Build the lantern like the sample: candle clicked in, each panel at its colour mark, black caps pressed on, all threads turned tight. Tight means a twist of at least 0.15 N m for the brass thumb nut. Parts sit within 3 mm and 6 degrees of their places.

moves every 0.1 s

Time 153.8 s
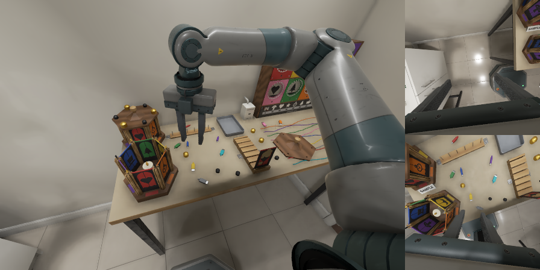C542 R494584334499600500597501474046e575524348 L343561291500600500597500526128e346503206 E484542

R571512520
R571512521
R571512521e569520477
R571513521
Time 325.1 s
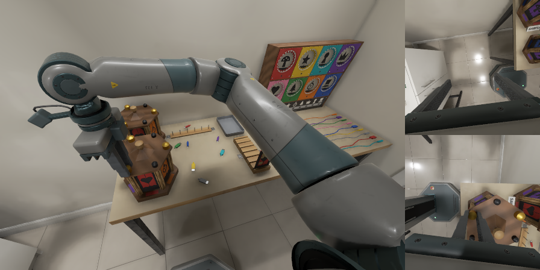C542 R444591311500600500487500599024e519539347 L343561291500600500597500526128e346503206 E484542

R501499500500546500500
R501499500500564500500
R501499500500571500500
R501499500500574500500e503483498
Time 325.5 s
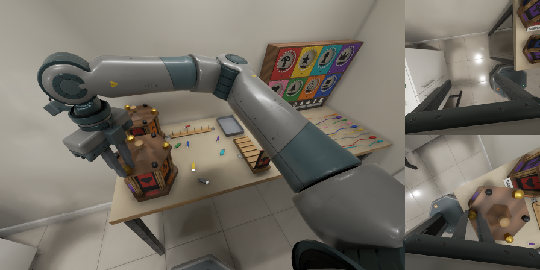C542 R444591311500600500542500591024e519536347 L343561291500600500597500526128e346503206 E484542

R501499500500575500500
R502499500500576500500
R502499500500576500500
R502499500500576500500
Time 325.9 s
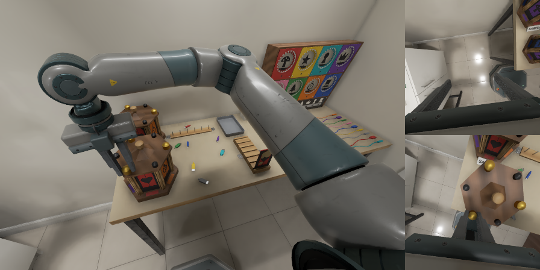C542 R444591311500600500595500531024e521531346 L343561291500600500597500526128e346503206 E484542

R502499500500576500500
R502499500501576500500e502480495
R502499500501576500500
R502499500500575500500
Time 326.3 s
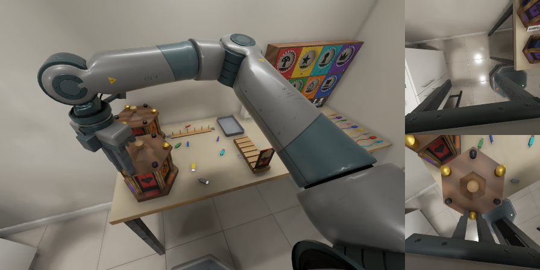C542 R444591311500600500587500451024e522525345 L343561291500600500597500526128e346503206 E484542

R502499500500575500500e502477493
R502499500500576500500
R503499500500576500500
R503499500500576499500
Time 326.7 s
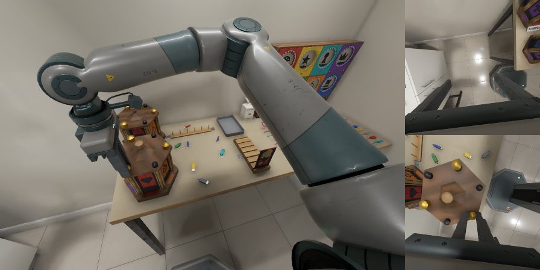C542 R444591311499600500524500403024e523518343 L343561291500600500597500526128e346503206 E484542

R503499500500576499500
R503499500500576499500e499473487
R503499500500576500500
R503499500500576500500
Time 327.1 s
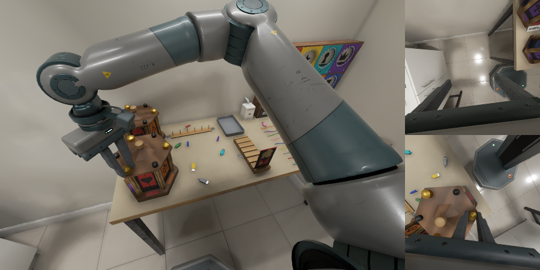C542 R444591311500600500445500417024e523509339 L343561291500600500597500526128e346503206 E484542

R503499500500575500500
R503499499500575499500
R502499499500575499500
R502499499500576499500
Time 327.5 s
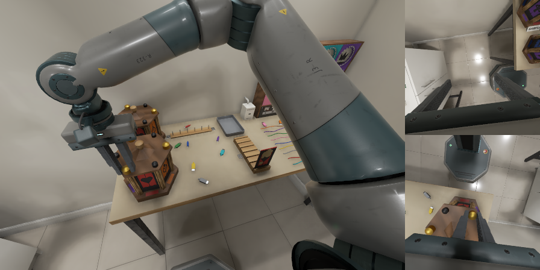C542 R444591311500600500401500483024e523501334 L343561291500600500597500526128e346503206 E484542

R502499499500576499500
R502499499500576499500e492467473
R502499500500571499500
R502499500501552499500
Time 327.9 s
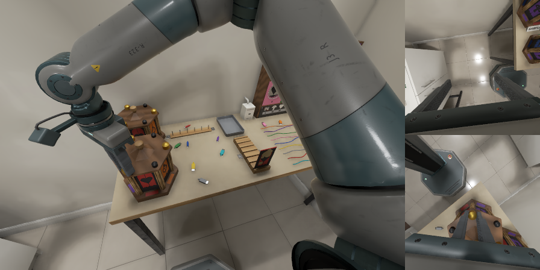C542 R444591311499600499421500561024e521491327 L343561291500600500597500526128e346503206 E484542

R502499500501530499500
hold
hold
hold
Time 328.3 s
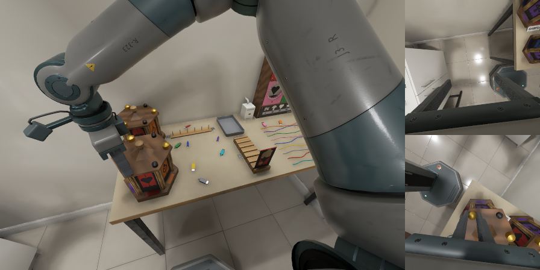C542 R444591311500600500439500580024e520487323 L343561291500600500597500526128e346503206 E484542

hold
R502499500500500500510
hold
R501499499500496500500
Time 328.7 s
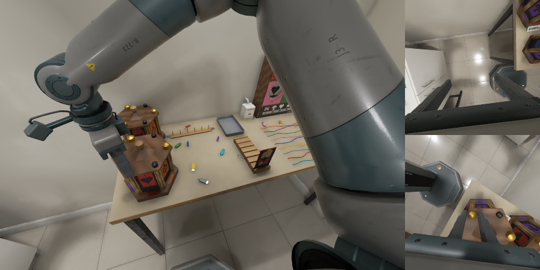C542 R444591311500600500440500580034e520487323 L343561291500600500597500526128e346503206 E484542

R501499499500477500500
R501499499500455500500
R501499499500438500500
R501499499500430500500
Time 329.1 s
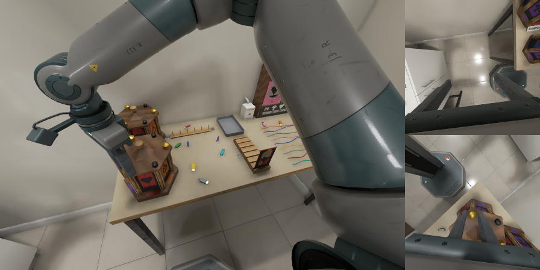C542 R444591311500600500414500552034e521492328 L343561291500600500597500526128e346503206 E484542

R501499499500427500500
R501499499500426500500
R501499499500426500500
R501499500500426501500
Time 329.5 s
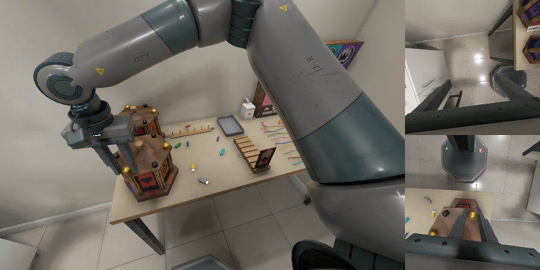C542 R444591311501600500403501474034e522502335 L343561291500600500597500526128e346503206 E484542

R501500500500425501500
R501500500500425500500
R501499499500425500500
R501499499500425500500e498526511
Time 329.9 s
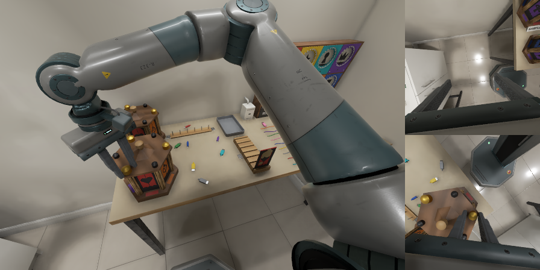C542 R444591311500600500454500411034e523511340 L343561291500600500597500526128e346503206 E484542

R501499499500425500500
R502500499500426500500
R502499499500426500500
R501499499500426500500
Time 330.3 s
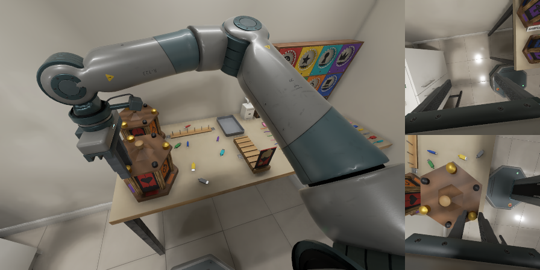C542 R444591311500600500533500406034e522519343 L343561291500600500597500526128e346503206 E484542

R501499500500425500500
R501499499500425500500e496520505
R501499500500425500500
R501500499500425500500
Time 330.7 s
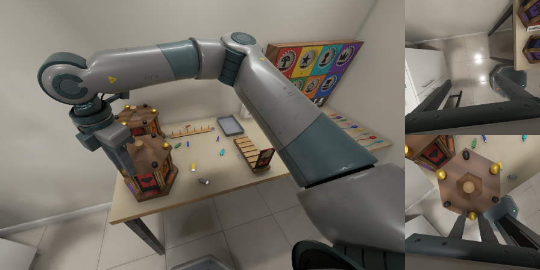C542 R444591311500600500592500460034e522526345 L343561291500600500597500526128e346503206 E484542

R501499499500425500500
R501500499500425500500
R501499499500425500500
R502500499501425500500
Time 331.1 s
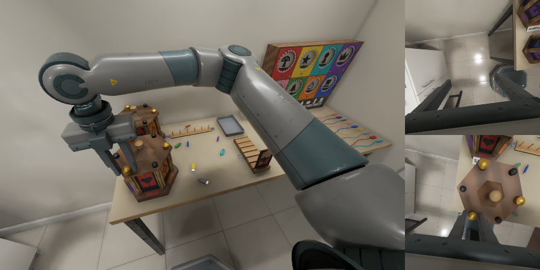C542 R444591311500600500592500540034e521532346 L343561291500600500597500526128e346503206 E484542

R502499499501425500500
R502499499500425500500e496513501
R501499500500426500500
R501499500500429500500
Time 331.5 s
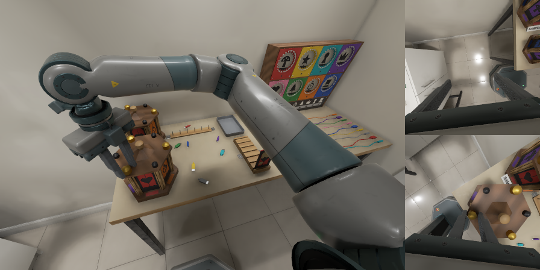C542 R444591311500600500533500594034e520537347 L343561291500600500597500526128e346503206 E484542

R501499499500448500500
hold
hold
R501500500501496500466
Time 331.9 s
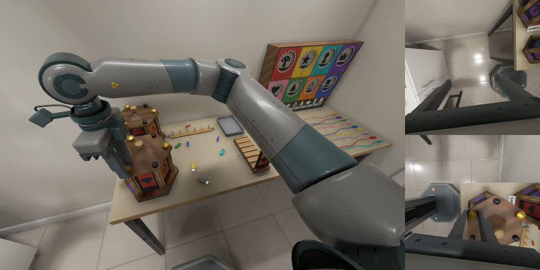C542 R444591311500600500489500599034e519539347 L343561291500600500597500526128e346503206 E484542

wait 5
R501501500
R501502500
hold
hold
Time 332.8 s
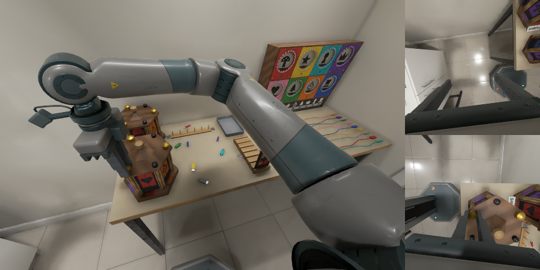C542 R444591311500600500488500599024e519539347 L343561291500600500597500526128e346503206 E484542

R501502500500523500500
R501502500500545500500
R501502500501564500500
R501502500501571500500
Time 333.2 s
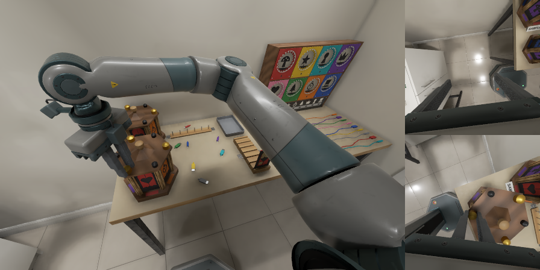C542 R444591311500600500533500594024e519538347 L343561291500600500597500526128e346503206 E484542

R501502500501574500500
R501502500501575500500e503484498
R501502500501575500500
R502502500500576500500
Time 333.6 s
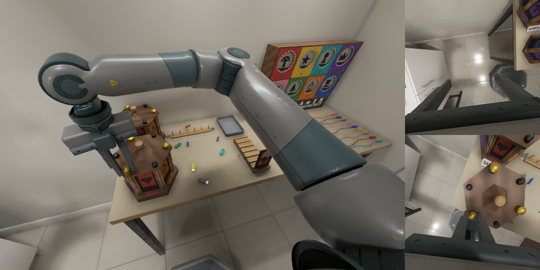C542 R444591311500600500591500541024e520533347 L343561291500600500597500526128e346503206 E484542

R502502500500576500500
R502502500500576500500
R502502500500575500500e501481495
R502502500500575500500
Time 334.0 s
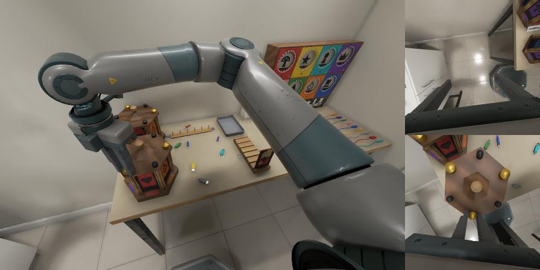C542 R444591311500600500592500461024e521528346 L343561291500600500597500526128e346503206 E484542

R502501500500575500500
R502501500500576499500
R502501500500576499500
R502501500500576499500
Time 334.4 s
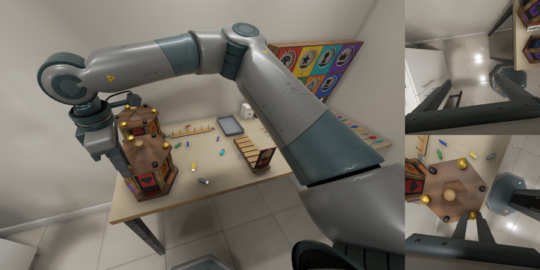C542 R443591311500600500534500406024e522521344 L343561291500600500597500526128e346503206 E484542

R503501500500576499500e500476491
R503501500500576500500
R503501500500575500500
R503501500500575500500
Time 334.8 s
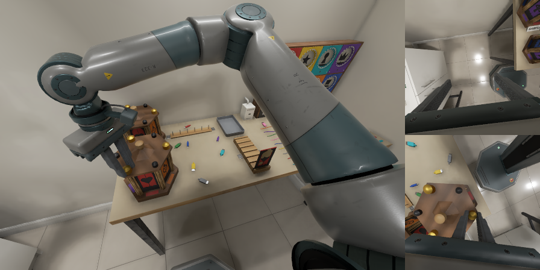C542 R444591311499600500454500411024e523513341 L343561291500600500597500526128e346503206 E484542

R503501500500576499500
R503501500500576499500
R502501500500576499500e496471483
R502501500501577500500
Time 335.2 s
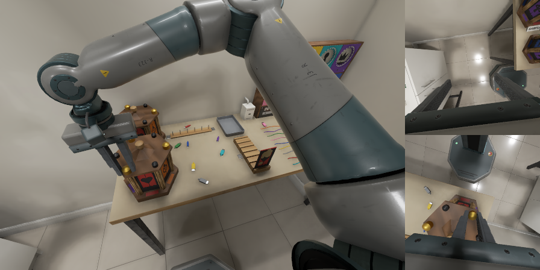C542 R444591311500600499404500472024e523505337 L343561291500600500597500526128e346503206 E484542

R502500500501577500500
R502500500501577500500
R502500500500577500500
R502500499500573500500
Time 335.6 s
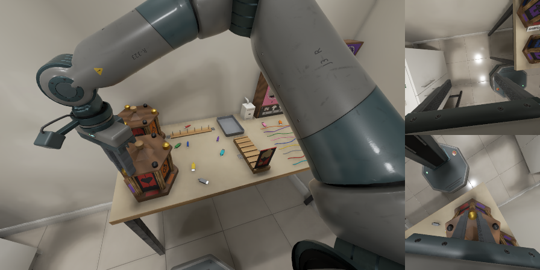C542 R444592311500600500414500552024e522495330 L343561291500600500597500526128e346503206 E484542

R502499499500554500500
hold
hold
hold
